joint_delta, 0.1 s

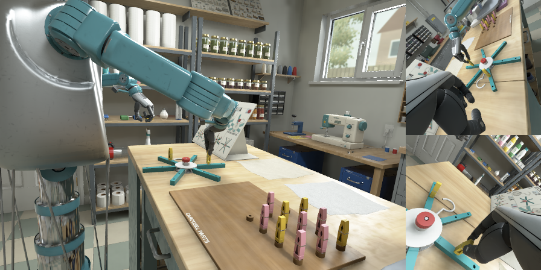R joints 59 38 -70 79 89 -51 -40, 517 -142 72, 2 5 -100, 38 92 5, 0, tips 15 36 124, 16 57 125, 7 45 63. L joints 52 60 -61 126 70 -59 0, 376 164 153, 0 0 -100, -50 87 0, 6, tips 17 -31 107, 18 -62 108, 6 -44 74. Torso joints 434. Base. Camera -95 -855 316, 62 76 -19, 78 -62 5

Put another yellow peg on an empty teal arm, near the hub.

R494496499490501503491500t502515495i503485494m500500500 L501499500498501499499501t500500500i500500500m500500500 B500500500
